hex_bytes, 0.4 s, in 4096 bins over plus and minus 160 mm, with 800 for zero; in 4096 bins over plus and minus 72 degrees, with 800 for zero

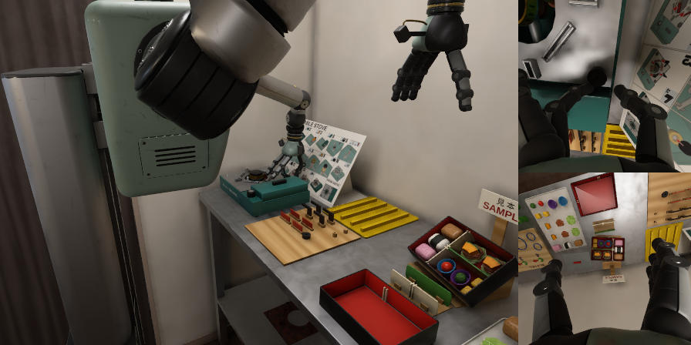R 335 98 670, 0 100 0, -34 0 94, 126, tips 0 -75 145, 23 74 147, 0 74 147, -23 74 147. L 121 491 1302, -7 100 -4, 88 7 46, 30, tips 0 23 145, 23 -102 129, 0 -24 147, -23 -102 130. Base. Camera 1432, -1 34 94, 100 3 0

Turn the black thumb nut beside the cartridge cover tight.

80580C7FD8008008000008008008008008008008008008008008008009B57FA805800800800C0E80082880380080080080080F7FA800800800800800800
